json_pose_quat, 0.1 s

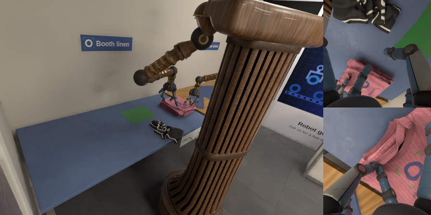R 639 -163 920, -6 12 -99, 91 41 0, 0, tips 0 -11 182, 135 0 166, 0 7 182, -135 0 166. L 495 201 1047, 0 1 -100, -25 97 1, 51, tips 0 35 179, 146 0 157, 0 -35 179, -146 0 158. Base. Camera -797 789 1703, 82 -34 -47, -31 -94 14
{"right": {"position": [0.639, -0.163, 0.920], "rotation": [0.057, -0.540, -0.839, -0.037], "gripper": 0.000, "thumb": [0.000, -0.011, 0.182], "index": [0.135, 0.000, 0.166], "middle": [0.000, 0.007, 0.182], "ring": [-0.135, 0.000, 0.166]}, "left": {"position": [0.495, 0.201, 1.047], "rotation": [0.001, 0.127, -0.992, -0.003], "gripper": 0.051, "thumb": [0.000, 0.035, 0.179], "index": [0.146, 0.000, 0.157], "middle": [0.000, -0.035, 0.179], "ring": [-0.146, 0.000, 0.158]}, "base": [0.000, 0.000, 0.000]}

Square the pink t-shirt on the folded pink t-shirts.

{"right": {"position": [0.626, -0.172, 0.915], "rotation": [0.058, -0.540, -0.839, -0.036], "thumb": [0.000, 0.029, 0.152], "index": [0.126, 0.000, 0.171], "middle": [0.000, -0.048, 0.137], "ring": [-0.127, 0.000, 0.171]}, "left": {"gripper": 0.050, "middle": [0.001, -0.036, 0.179]}}
